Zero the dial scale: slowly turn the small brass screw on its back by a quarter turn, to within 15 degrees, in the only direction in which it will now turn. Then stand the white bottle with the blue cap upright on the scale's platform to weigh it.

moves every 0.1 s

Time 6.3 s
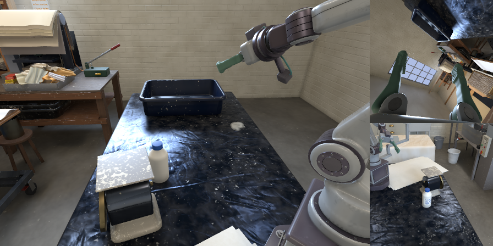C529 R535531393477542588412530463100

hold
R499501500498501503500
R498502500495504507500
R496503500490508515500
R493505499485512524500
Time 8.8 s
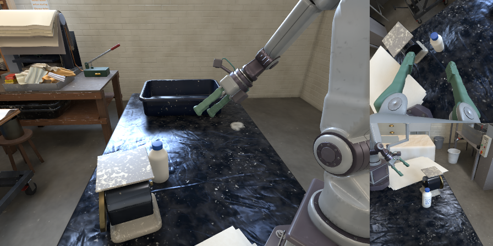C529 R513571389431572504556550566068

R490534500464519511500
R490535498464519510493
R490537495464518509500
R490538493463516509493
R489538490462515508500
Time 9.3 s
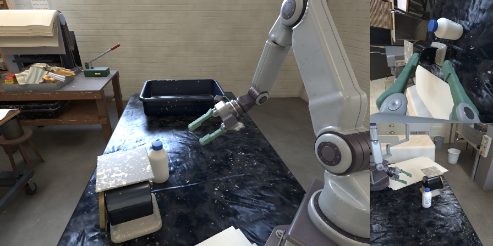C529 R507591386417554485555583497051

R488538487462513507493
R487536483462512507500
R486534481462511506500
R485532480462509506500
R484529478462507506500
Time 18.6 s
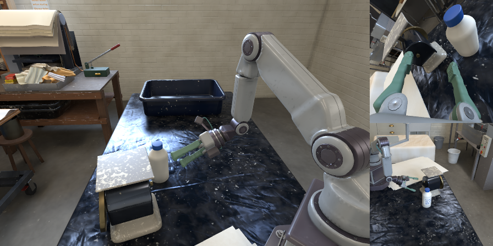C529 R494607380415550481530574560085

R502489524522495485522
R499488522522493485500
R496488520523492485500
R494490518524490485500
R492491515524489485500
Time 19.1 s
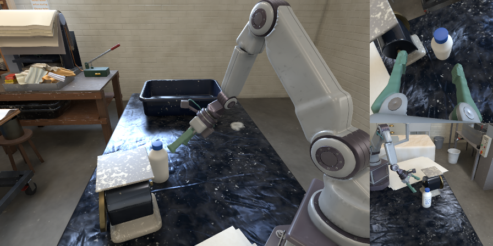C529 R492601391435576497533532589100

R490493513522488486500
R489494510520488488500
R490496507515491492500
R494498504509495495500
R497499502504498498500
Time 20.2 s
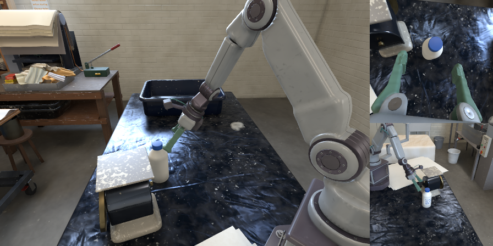C529 R487600395448585510520501598100

R490519503
R486526505
R484531505
R482531505501501499500
R483529504
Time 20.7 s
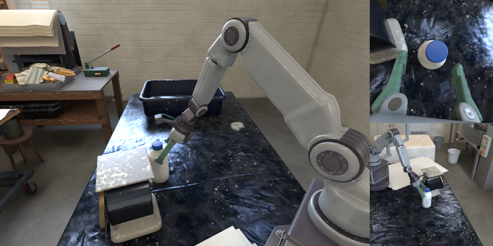C529 R479615397449585511521500598100

R484526504
R487521503500500501500
R489516503
R492512502
R494509501
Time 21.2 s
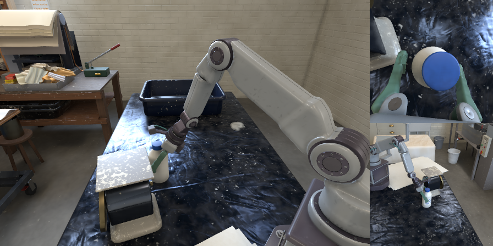C529 R473625399448585511521500598100

hold
R499501501
hold
R500500500500500500469
hold
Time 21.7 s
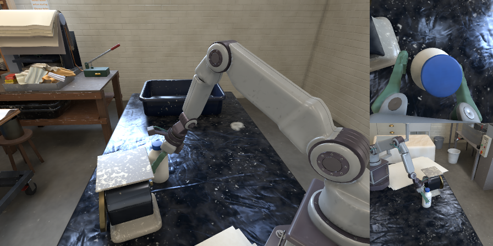C529 R472626399448585511521500598092

hold
hold
hold
hold
hold
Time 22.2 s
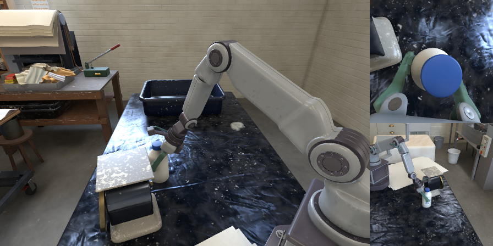C529 R472626399448585511521500598075

R500500500500500500490
hold
hold
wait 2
R500494500
R501487500
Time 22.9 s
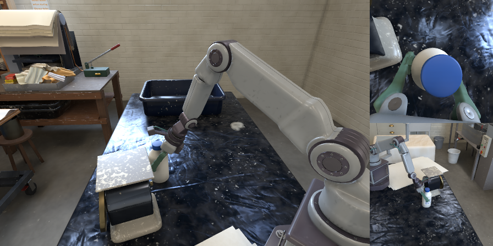C529 R472625399448585511521500598074

R500476500
R500468500
R500472500
R500481500
R500491500500500500500
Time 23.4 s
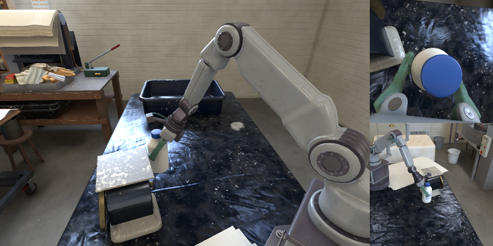C529 R473613399448585511521500598074

hold
hold
R500494500
R500486500
R500475499
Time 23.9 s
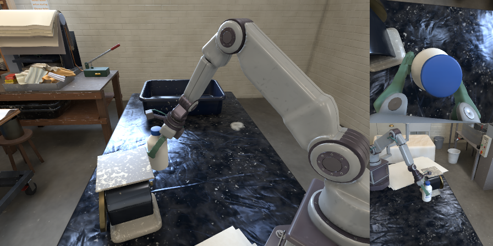C529 R472609399448585511521500598074

R500465499
R499455497500499500500
R498448496500498500500
R498446494500497500500
R497446491500496500500
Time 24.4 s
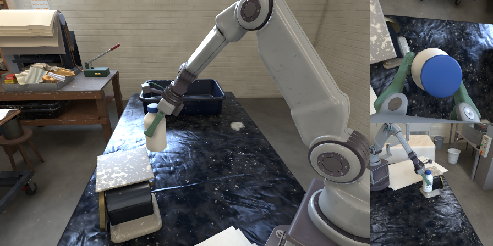C529 R472585397448585509518500598074

R495447486500495500500
R493449482500495500500
R490454475500495500500
R487461467500495501500
R483473459500495501500
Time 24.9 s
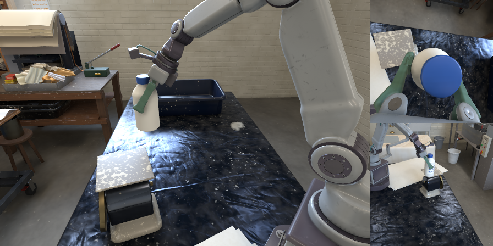C529 R467560385448585505509500600074

R481486453499495500500
R480500451499495500500
R481510453500495501500
R484517460500496501500
R487520469
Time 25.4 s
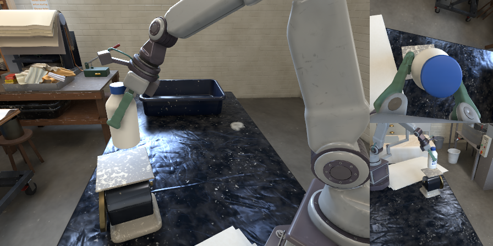C529 R457560360447585501500499600074

R492518481
R496512490
R499505496
hold
hold
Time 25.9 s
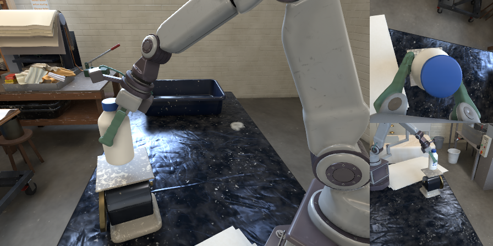C529 R455566355447585500500500600074

hold
hold
hold
hold
hold
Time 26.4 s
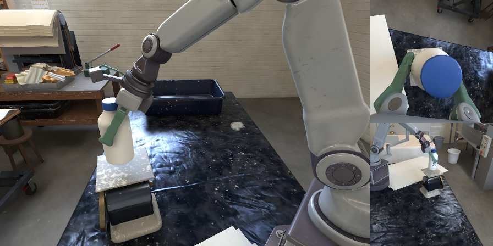C529 R455566355447585500500500600074

R500502501
R501505501
R502510501
R503513501
R502513501
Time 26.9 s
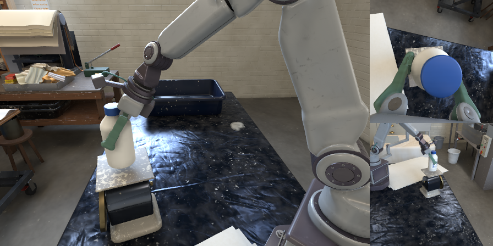C529 R456570355447585500500500600074

R501511500
R501508500
R501504500
R500502500
R500501500
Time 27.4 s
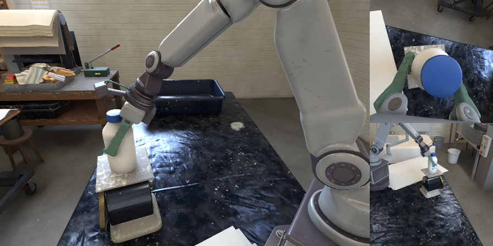C529 R456574355447585500500500600074

R500501500500499499500
hold
R501501500500500500500
hold
hold
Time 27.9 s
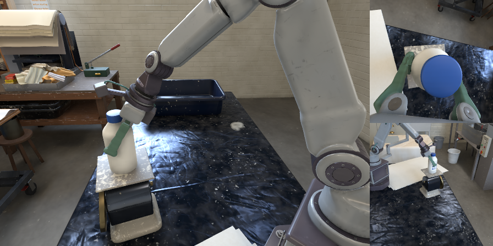C529 R456574355447585500499500600074

hold
hold
R500501500500500500526
hold
hold
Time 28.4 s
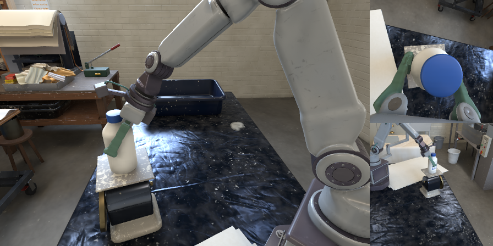C529 R456574355447585500499500600077

hold
hold
hold
R500499500
R503495500
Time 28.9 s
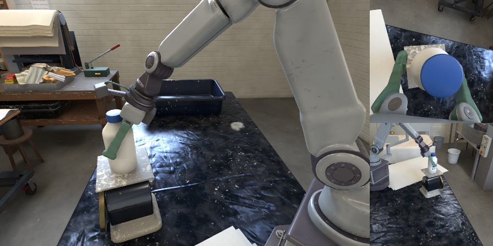C529 R456574355447585500499500600100

R507489500
R515479500
R523471499
R530465499
R534463500
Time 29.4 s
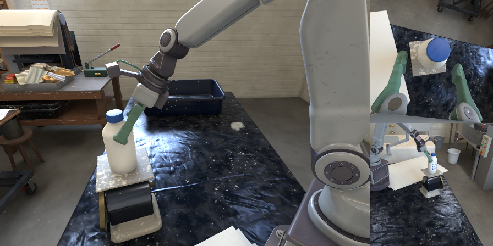C529 R466562355447585500499500600100

R534466500
R531472500
R522480500
R514488500
R506495500
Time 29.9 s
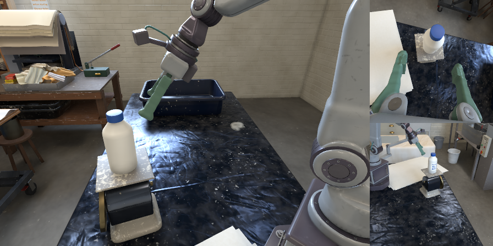C529 R480548355447585500499500600100

hold
R500500500
hold
hold
hold
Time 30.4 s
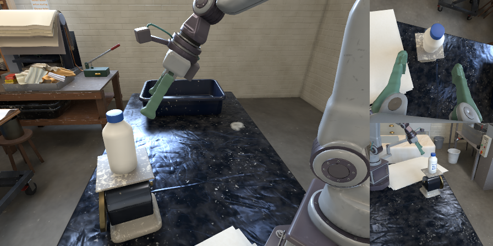C529 R480548355447585500499500600100

hold
hold
hold
hold
hold
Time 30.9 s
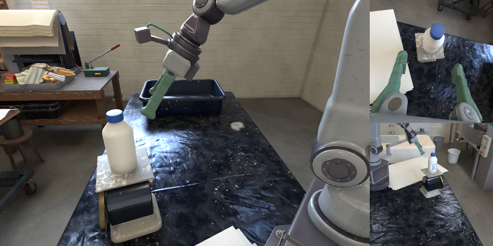C529 R480548355447585500499500600100

done
